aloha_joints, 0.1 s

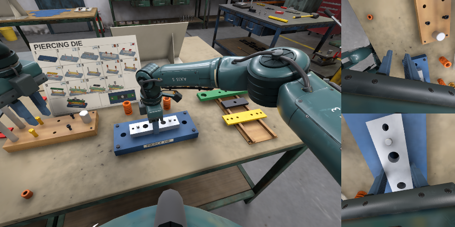R joints 94 -5 -112 61 -75 73 -44, 511 61 48, 0 0 -100, -96 -27 0, 50. L joints 103 71 -86 113 -80 103 -62, 391 330 214, -1 1 -100, 96 -27 -1, 26. Torso joints 369. Base. Head 0 43. Camera 113 0 482, 73 0 -68, 0 -100 0
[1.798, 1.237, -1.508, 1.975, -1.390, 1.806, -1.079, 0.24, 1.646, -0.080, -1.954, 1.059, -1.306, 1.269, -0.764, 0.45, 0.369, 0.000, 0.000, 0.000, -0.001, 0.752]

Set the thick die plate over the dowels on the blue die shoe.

[1.798, 1.239, -1.508, 1.977, -1.391, 1.805, -1.078, 0.24, 1.643, -0.081, -1.956, 1.057, -1.310, 1.265, -0.765, 0.36, 0.369, 0.000, 0.000, 0.000, 0.000, 0.752]
